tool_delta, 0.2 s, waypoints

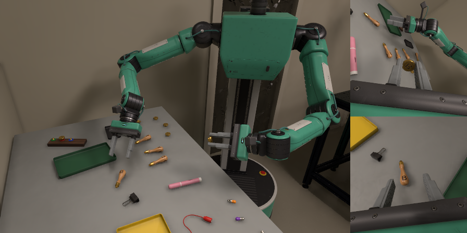R -203 565 760, -17 67 -72, -97 0 23, 56. L 130 481 728, -89 18 42, 19 -69 70, 24. Camera 642, 0 47 88, 100 0 0

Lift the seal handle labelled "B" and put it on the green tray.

R504488504506502494500 L506500492493507481476
